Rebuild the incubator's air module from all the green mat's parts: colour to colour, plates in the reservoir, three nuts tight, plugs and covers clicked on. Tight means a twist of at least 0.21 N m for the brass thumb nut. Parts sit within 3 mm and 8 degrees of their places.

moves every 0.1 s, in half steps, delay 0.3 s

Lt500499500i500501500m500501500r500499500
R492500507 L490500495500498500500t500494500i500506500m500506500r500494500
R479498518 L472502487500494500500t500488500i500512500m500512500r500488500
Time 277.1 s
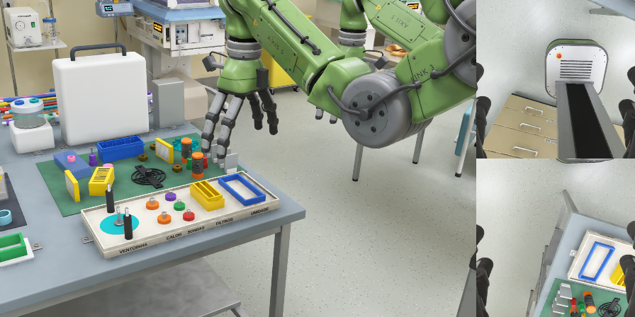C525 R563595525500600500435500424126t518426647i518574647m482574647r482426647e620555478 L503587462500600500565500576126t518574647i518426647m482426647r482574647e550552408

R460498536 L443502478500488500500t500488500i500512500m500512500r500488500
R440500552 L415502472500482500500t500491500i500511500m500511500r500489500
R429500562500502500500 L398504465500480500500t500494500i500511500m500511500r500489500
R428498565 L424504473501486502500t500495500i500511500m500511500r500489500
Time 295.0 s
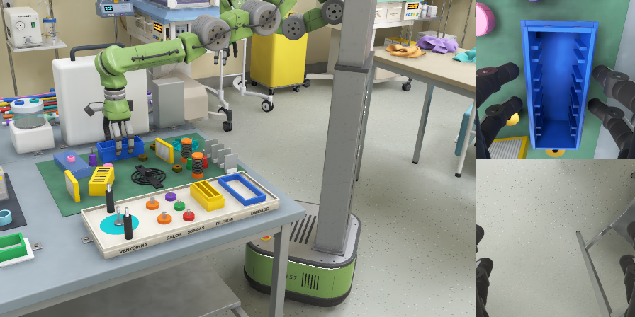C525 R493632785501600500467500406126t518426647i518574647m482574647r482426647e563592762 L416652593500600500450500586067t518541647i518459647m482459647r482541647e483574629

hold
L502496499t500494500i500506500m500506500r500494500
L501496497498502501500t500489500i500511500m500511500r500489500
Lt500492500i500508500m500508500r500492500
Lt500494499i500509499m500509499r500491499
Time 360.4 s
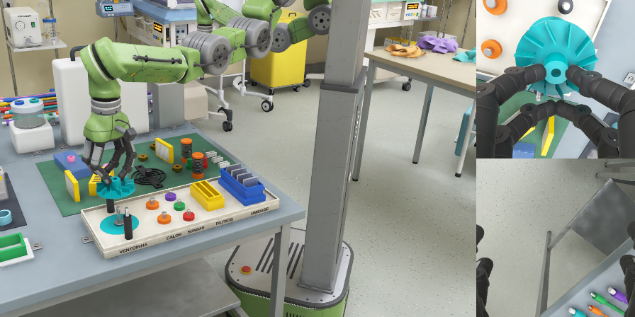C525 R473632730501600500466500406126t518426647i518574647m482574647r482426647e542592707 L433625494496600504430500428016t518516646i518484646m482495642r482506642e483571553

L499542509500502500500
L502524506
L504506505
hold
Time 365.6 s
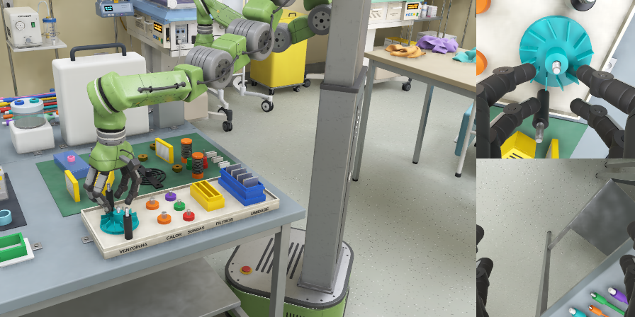C525 R473632730501600500466500406126t518426647i518574647m482574647r482426647e542592707 L433641497495600502430498428036t518526646i518474647m482477646r482524646e485580556

L496500627504454500500m500499500
L495516630505454502500
L496528627506454504500
L496534627506454504500
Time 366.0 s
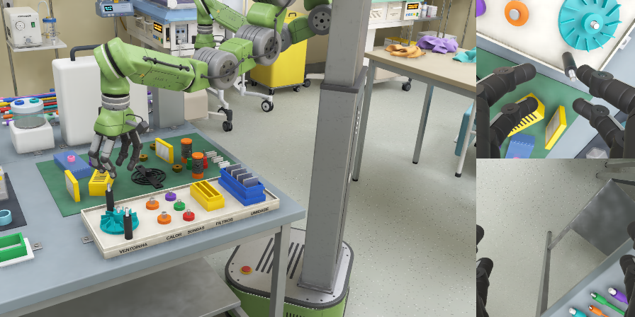C525 R473632730501600500466500406126t518426647i518574647m482574647r482426647e542592707 L433629514493600501448497415036t518526646i518474647m482475647r482526647e488584566

L498536627505454502500
L498536627503456503500
L496540627504456505500
L497542625504456505500
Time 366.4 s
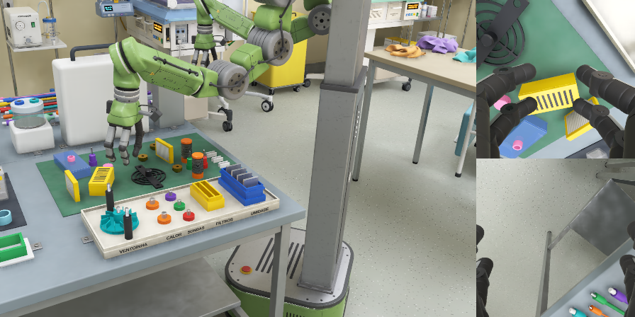C525 R473632730501600500466500406126t518426647i518574647m482574647r482426647e542592707 L432635542490599500480498402036t518526646i518474647m482474646r482526647e495596584

L497544618503458503500
L497542608501460504500
L498532582501470502500
L499522556503480501500
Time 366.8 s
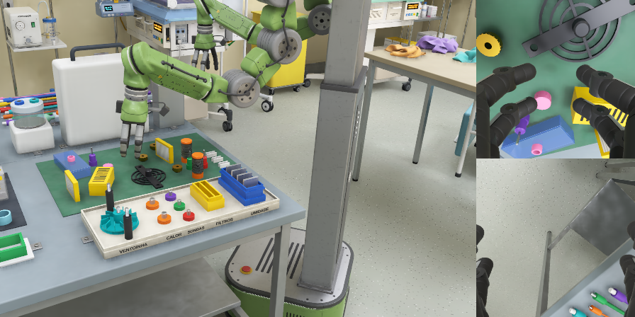C525 R473632730501600500466500406126t518426647i518574647m482574647r482426647e542592707 L431644569487599498513499401036t518526646i518474647m482474646r482526647e505607598

L500510528
hold
hold
hold
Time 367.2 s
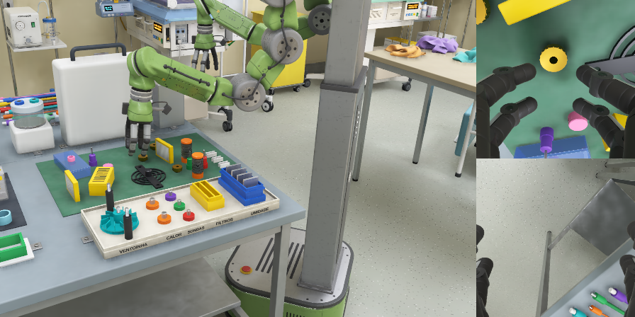C525 R473632730501600500466500406126t518426647i518574647m482574647r482426647e542592707 L430650585487599495533500406036t518526646i518474647m482474646r482526647e510612604

hold
hold
L502512499
L504526499499500498500
L504528499
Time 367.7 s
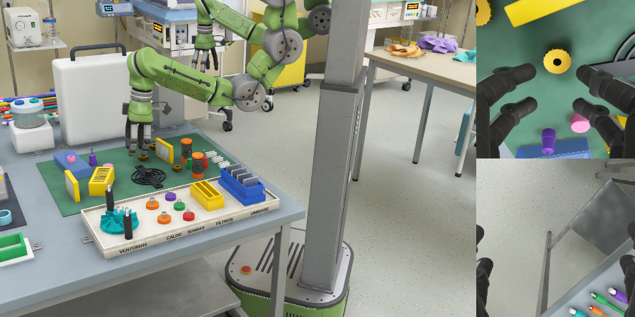C525 R473632730501600500466500406126t518426647i518574647m482574647r482426647e542592707 L430650585486599496533500406036t518526646i518474647m482474646r482526647e510612604

L502520499
L502512499
hold
hold
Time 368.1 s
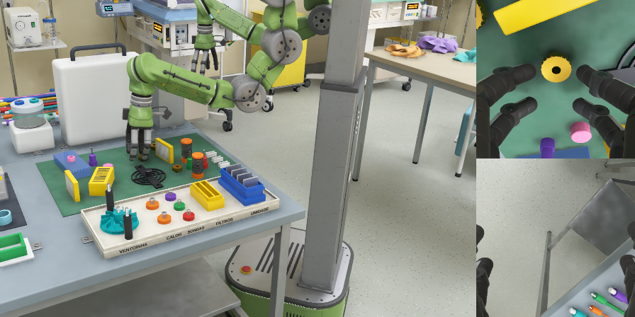C525 R473632730501600500466500406126t518426647i518574647m482574647r482426647e542592707 L430655585487599495533500406036t518526646i518474647m482474646r482526647e511613604

hold
Lt500495500i500505500m500505500r500494500
Lt500489500i500511500m500511500r500489500
Lt500494500i500506500m500506500r500495500
Lt500493498i500511497m500510497r500490497
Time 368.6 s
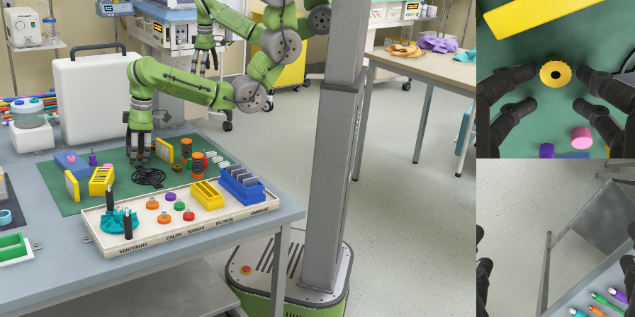C525 R473632730501600500466500406126t518426647i518574647m482574647r482426647e542592707 L430657585487599495533500406036t518526646i518474647m482474646r482526647e511613605

Lt500485494i500523490m500521491r500479491
Lt500477488i500534482m500531483r500468483
L501486497500496500500t500476489m500526486
L502466493500494500500t500475488i500534482m500520489r500479488
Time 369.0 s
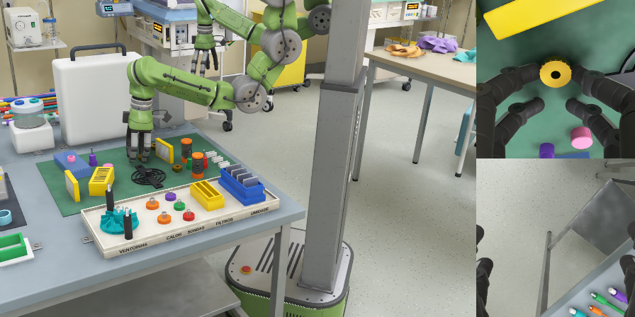C525 R473632730501600500466500406126t518426647i518574647m482574647r482426647e542592707 L430657585487599495533500406023t518519647i518480647m482482646r482518646e511613605

L505452468501476502500r500480489
L512448429500444500500
L514450399500420500500
L514456382500408500500
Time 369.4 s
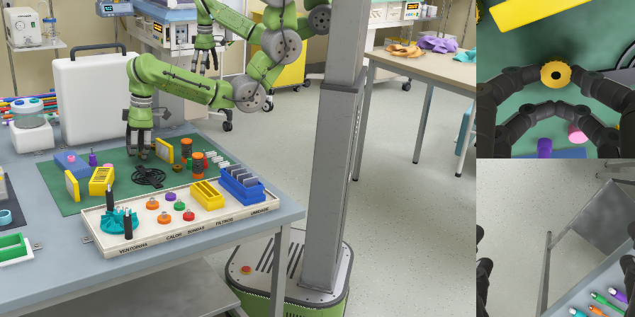C525 R473632730501600500466500406126t518426647i518574647m482574647r482426647e542592707 L430653584487599495535500406019t518517646i518482646m482495641r482505641e510612604

L514460376500402500500
L515462375500402500500
L515462375499402498500
L515460375499402498500
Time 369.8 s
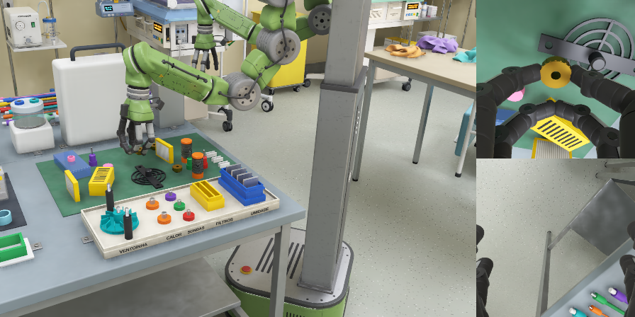C525 R473632730501600500466500406126t518426647i518574647m482574647r482426647e542592707 L433643564491599490579501438019t518517646i518482646m482495641r482505641e504609599

Re498502501 L515460375498402501500e456448427
L518462376498402501500
L518466376498402501500
L517476372498402501500
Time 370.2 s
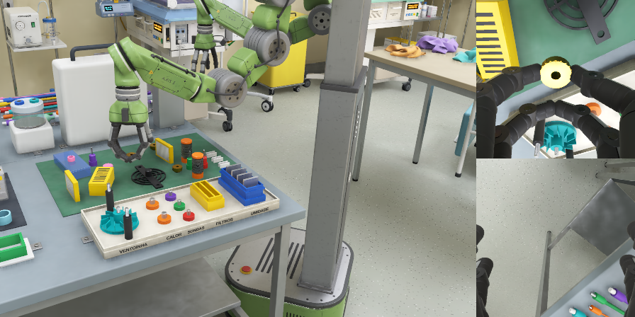C525 R473632730501600500466500406126t518426647i518574647m482574647r482426647e542592707 L436635536501599487600500509019t518517646i518482646m482495641r482505641e493602585

L515496379498408501500
L513526397498420501500
L510544430498442501500
L504550471
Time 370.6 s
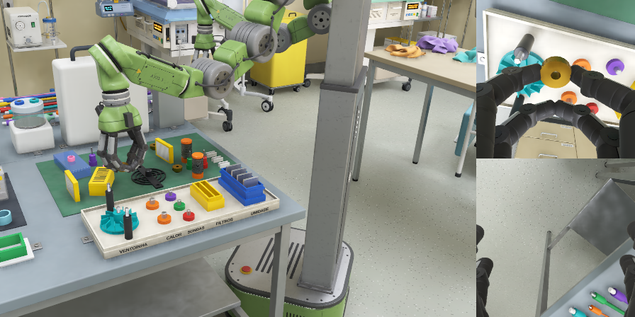C525 R473632730500600500466500406126t518426647i518574647m482574647r482426647e542592707 L439629508510599492566499575019t518517646i518482646m482495641r482505641e484590565

L499540498497496503500
L500518504
hold
hold
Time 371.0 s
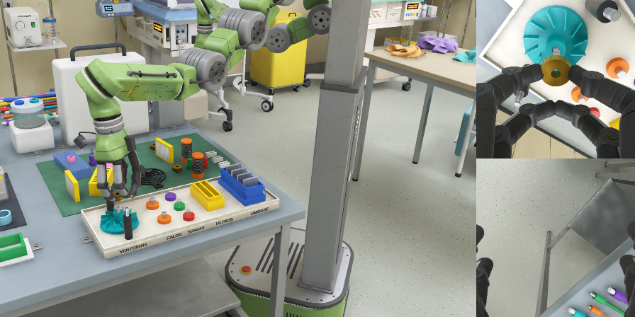C525 R473632730501600500466500406126t518426647i518574647m482574647r482426647e542592707 L441637492514599497528498596019t518517646i518482646m482495641r482505641e481581553

L501500502
hold
L501500504
L501502504499500503500
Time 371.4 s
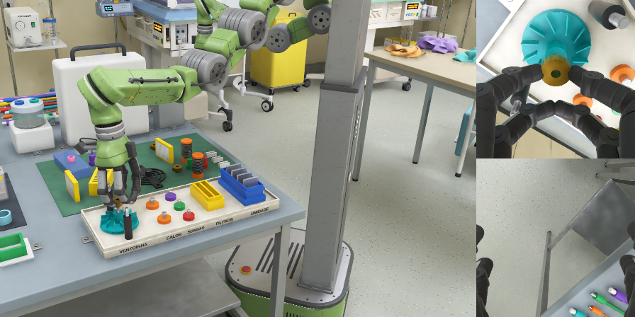C525 R473632730501600500466500406126t518426647i518574647m482574647r482426647e542592707 L441639492513599496529500596019t518517646i518482646m482495641r482505641e482582554

L501504504
L503506503
L503506501
L503506501
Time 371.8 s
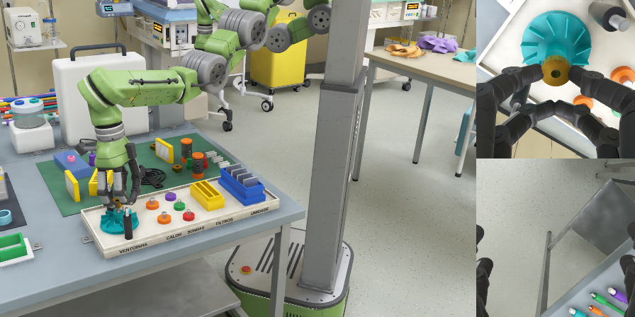C525 R473632730501600500466500406126t518426647i518574647m482574647r482426647e542592707 L440640492512599496529500596019t518517646i518482646m482495641r482505641e482583554

L503506501
L503508501
L503506501
L503504501
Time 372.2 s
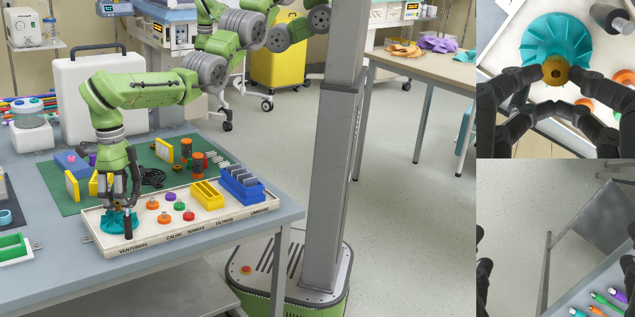C525 R473632730501600500466500406126t518426647i518574647m482574647r482426647e542592707 L440642492512599496529501596019t518517646i518482646m482495641r482505641e482583555

hold
L502500499
hold
L501500502
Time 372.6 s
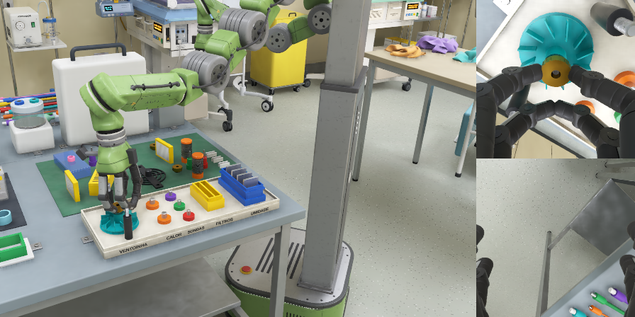C525 R473632730501600500466500406126t518426647i518574647m482574647r482426647e542592707 L441643492512599496529501596019t518517646i518482646m482495641r482505641e482583555

hold
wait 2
L503500501500504500500
L501500497500526500500
L498500494500552500500
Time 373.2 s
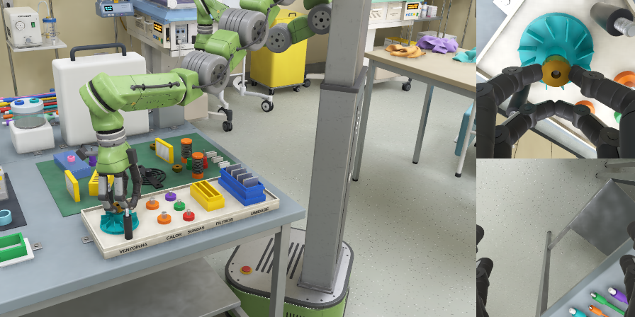C525 R473632730501600500466500406126t518426647i518574647m482574647r482426647e542592707 L441643492512599496529501596019t518518646i518482646m482495641r482505641e482583554

L495500493500578500500
L493500492500600500500
L491500493500610500500
L488500496500612500500
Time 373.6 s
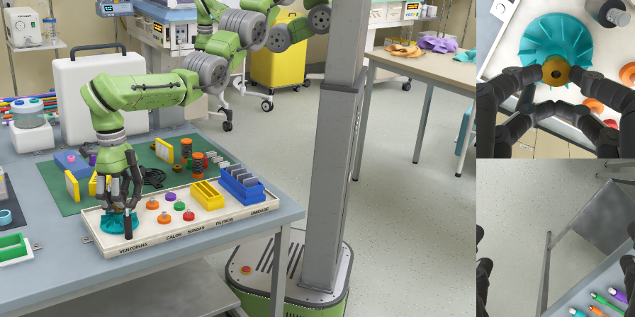C525 R473632730501600500466500406126t518426647i518574647m482574647r482426647e542592707 L440643492511599494547500588019t518518646i518482646m482495641r482505641e483584555

L487500499500612500500
L487500500500610500500
L487500505500610500500
L488500507500610500500
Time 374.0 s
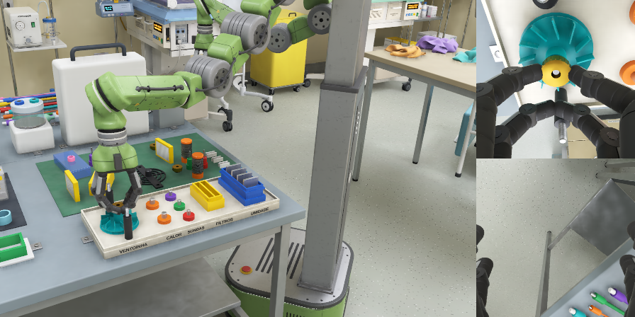C525 R473632730501600500466500406126t518426647i518574647m482574647r482426647e542592707 L438643489503599488596500528019t518517646i518482646m482495641r482505641e484587556

L489500510501610502500
L492500512501610502500
L495500515500610500500
L497500516498610501500
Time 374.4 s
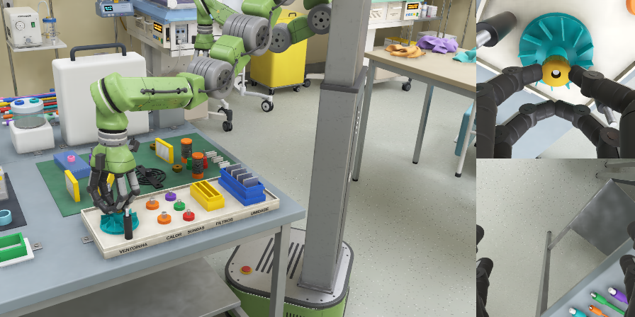C525 R473632730501600500466500406126t518426647i518574647m482574647r482426647e542592707 L434643490494599490585500448019t518517646i518482646m482495641r482505641e486587556

L500500517501610502500
L504500516500610500500
L506500515500610500500
L509500514500610500500
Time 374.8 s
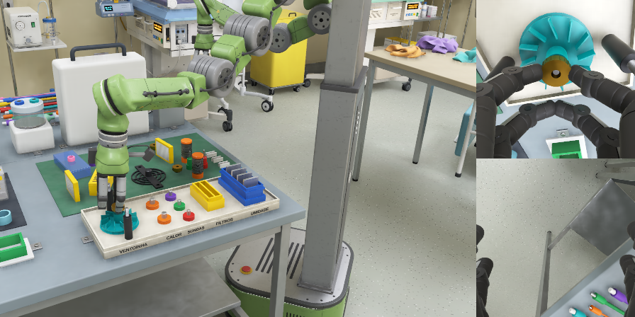C525 R473632730501600500466500406126t518426647i518574647m482574647r482426647e542592707 L432643493488599498518500402019t518517646i518482646m482495641r482505641e486586555

L511500513500610500500
L512500510500610500500
L515500507500610500500
L517500505500612500500
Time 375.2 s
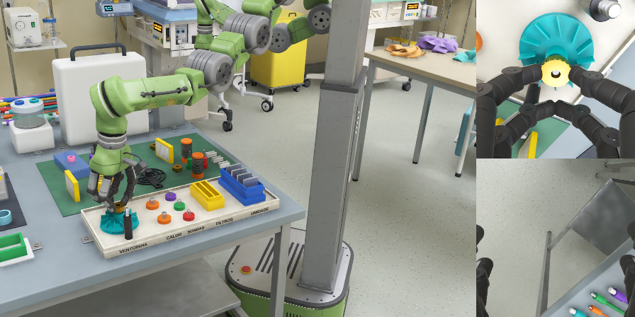C525 R473632730501600500466500406126t518426647i518574647m482574647r482426647e542592707 L433643496491599508439501421019t518517646i518482646m482495641r482505641e485582553

L518500502500610500500
L516500498500610500500e491486499
L515500494500610500500e491490499
L514500493500612500500
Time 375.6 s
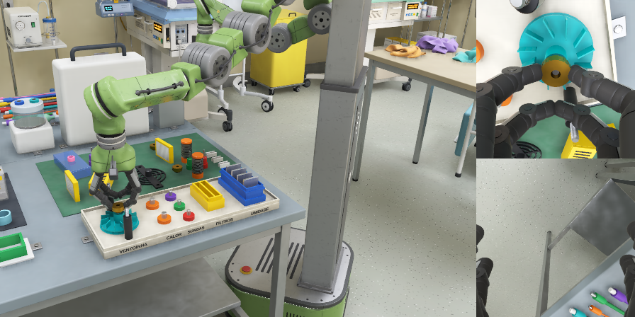C525 R473632730501600500466500406126t518426647i518574647m482574647r482426647e542592707 L436643498500599512400501492019t518517646i518482646m482495641r482505641e483577551

L514500491500612500500
L509500490500604500500
L506500493499564498500
hold
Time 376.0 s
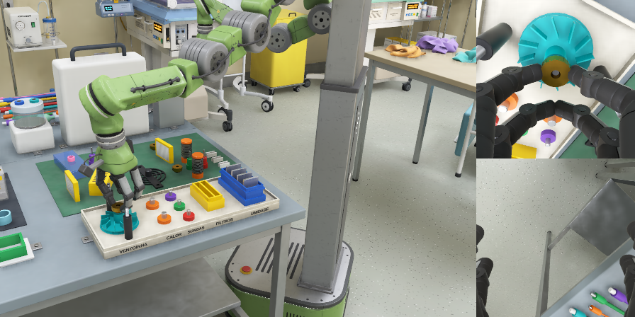C525 R473632730501600500466500406126t518426647i518574647m482574647r482426647e542592707 L439643497509599509427500568019t518517646i518482646m482495641r482505641e482575552

L503500501500504500500
hold
hold
L501502502499494498500t500482492i499527488m500515492r500485492
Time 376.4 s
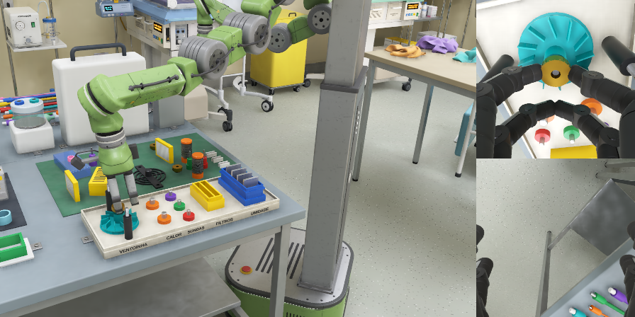C525 R473632730501600500466500406126t518426647i518574647m482574647r482426647e542592707 L440643495512599503469501595019t518517646i518482646m482495641r482505641e481574553

L501502502501488497500t500494498i500510497m500506498r500494498
L500494504501470497500t500501500i500499500m500499500r500501500
L498484507499446498500t500501500i500499500m500499500
L495476508500416500500t500502500i500499500m500499500r500501500
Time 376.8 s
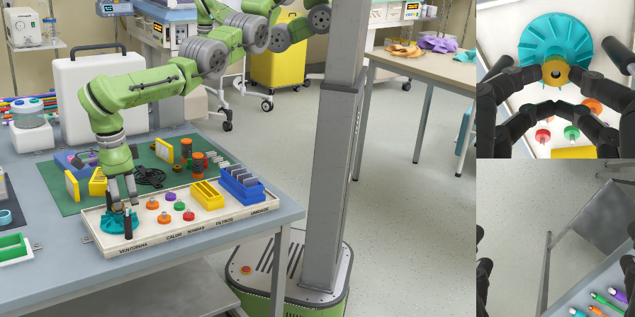C525 R473632730501600500466500406126t518426647i518574647m482574647r482426647e542592707 L440644495512599504468500595019t518517646i518482646m482495641r482505642e481574552

L493472509500394500500t500502500i500499500m500498500r500502500
L491480510500386500500i500499500m500495501r500505501
L490492508498384501500m500491502r500510502
L489498504498382501500m500490503r500511503
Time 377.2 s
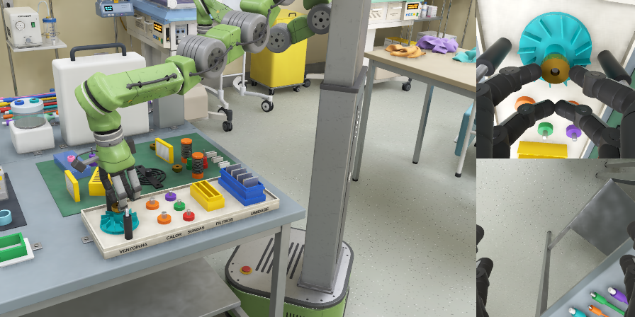C525 R473632730501600500466500406126t518426647i518574647m482574647r482426647e542592707 L439641496511599509433500575023t518519646i518480646m482492642r482507642e481572551

L487500500501382502500m500491503r500510503
L488498496501384502500t501501500i500499500m500494502
L489496493500384500500r500504501
L493498492500384500500t500501501m500498501r500502501
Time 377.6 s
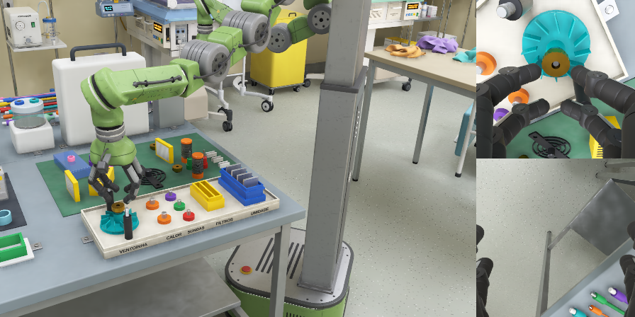C525 R473632730501600500466500406126t518426647i518574647m482574647r482426647e542592707 L436639498500599513400501496026t518521646i518479646m482485644r482515644e483576551

L494498489498384501500m500498501
L498498488500384500500
L500498487501382502500
L503498486499384503500
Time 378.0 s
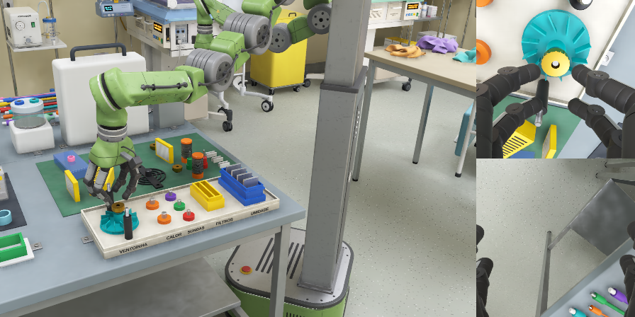C525 R473632730501600500466500406126t518426647i518574647m482574647r482426647e542592707 L433639496489599508440500420028t519522646i518478646m482479646r482521646e485582553

L506500487500384500500
L508498488500384500500
L511496490500382500500
L517498494500382500500
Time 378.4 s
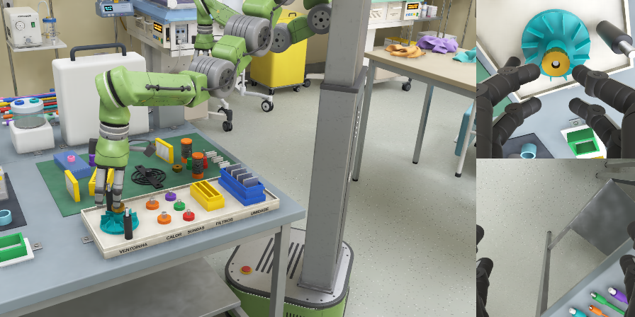C525 R473632730501600500466500406126t518426647i518574647m482574647r482426647e542592707 L432639493486599496523500403028t518522647i518478646m482478647r482522647e487587556

L516498496498384501500
L516508498498384501500
L517518500501384502500
L517524506501384502500
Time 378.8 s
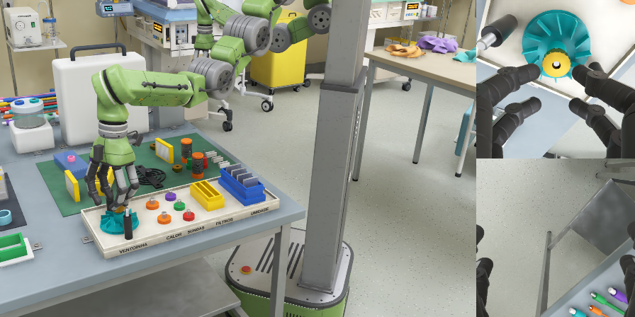C525 R473632730501600500466500406126t518426647i518574647m482574647r482426647e542592707 L435639490495599487590499457028t518522647i518478646m482478647r482522647e486588557

L515520507500390500500
L510512505500432500500
L505502502498476501500
L503498503
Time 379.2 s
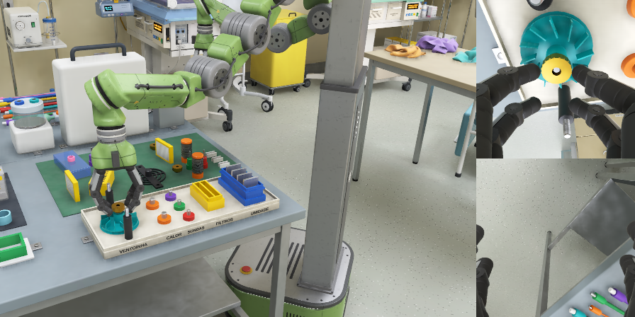C525 R473632730501600500466500406126t518426647i518574647m482574647r482426647e542592707 L438643490506599487591500542028t518522647i518478646m482478647r482522647e484587557

hold
hold
hold
L503496501500504500500t500494500i500504500m500505500r500495500
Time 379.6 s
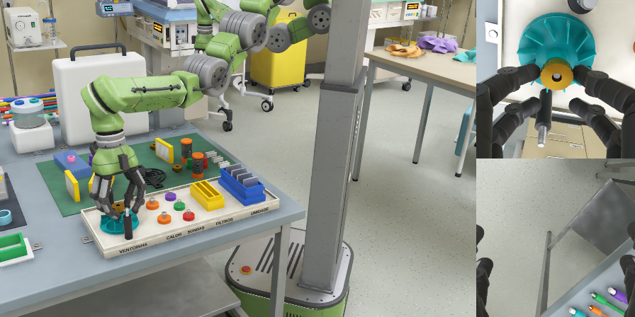C525 R473632730501600500466500406126t518426647i518574647m482574647r482426647e542592707 L439645490510599489573500568028t518522647i518478646m482478647r482522647e483586556

L502494499502512499500
L499494498503532501500t500497500i500504500m500505500r500495500
L497496497501552502500t500491496i500511496m500511496r500489496
L492496496498578501500t500475488i500532484m500531484r500469484
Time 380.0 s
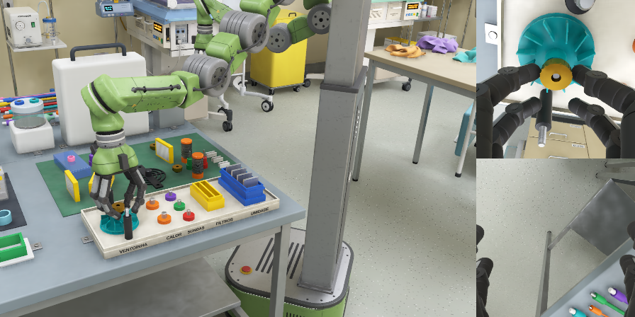C525 R473632730501600500466500406126t518426647i518574647m482574647r482426647e542592707 L439645491510599489575500566025t518520647i518479646m482480647r482520647e483586556

L490496497500598500500t500464478i500546469m500543469r500457469
L489496500500606500500t500468482i500541474m500530479r500470479
L488496502500608500500t500470484i500539477m500526484r500474484
L488494507501608502500t500472486i500537479m500523486r500477486
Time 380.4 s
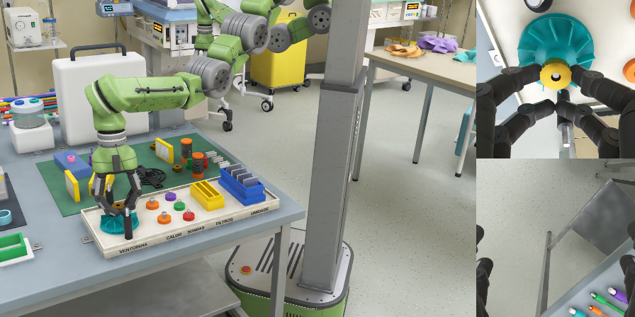C525 R473632730501600500466500406126t518426647i518574647m482574647r482426647e542592707 L437644490504599487597500524020t518518646i518482646m482495642r482505642e484587557

L488496509501608502500t500473487i500537480m500522487r500477487
L491496510500608500500t500474487i500535481m500521487r500478487
L494496513500608500500t500475488i500534482m500520488r500479488
L497496514500608500500t500476489i500533484m500519490r500481489
